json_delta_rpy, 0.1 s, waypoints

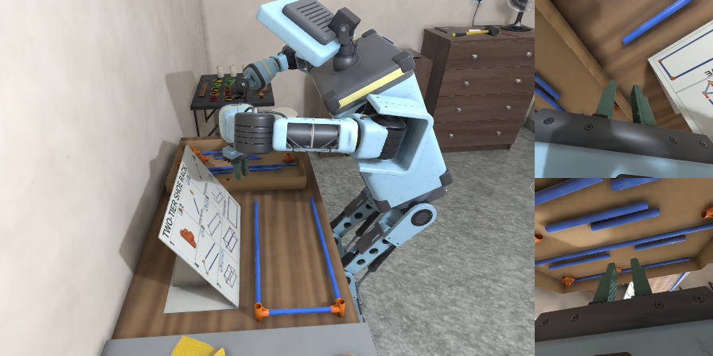R 459 -274 117, -1 56 -83, -100 -2 0, 22. L 455 8 107, 1 0 -100, 70 71 1, 23. Base. Camera 379 1039 770, -1 -83 -55, -100 4 -3

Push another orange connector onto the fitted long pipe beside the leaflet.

{"right": {"position": {"x": -19.5, "y": 46.5, "z": 64.0}, "rotation": {"roll": 2.9, "pitch": -8.1, "yaw": 9.7}}, "left": {"position": {"x": 40.7, "y": -52.8, "z": -10.7}, "rotation": {"roll": 0.0, "pitch": 0.2, "yaw": -31.5}}, "base": {"forward": 0.3, "left": -0.6, "turn_left": 0.0}}
